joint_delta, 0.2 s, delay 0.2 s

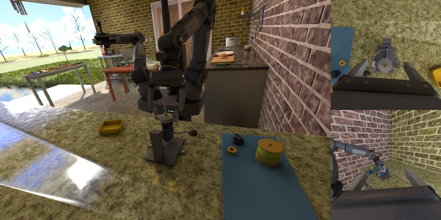R joints -6 -40 -20 118 49 67 96, 283 -216 391, 62 78 -9, 79 -62 4, 110. L joints -29 17 -22 97 -26 40 21, 548 206 164, 51 2 -86, 3 -100 0, 105. Torso joints 575. Base. Camera 968 417 385, -80 -40 -45, -40 91 -11

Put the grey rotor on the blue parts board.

L507511495523494462509460 B500500500
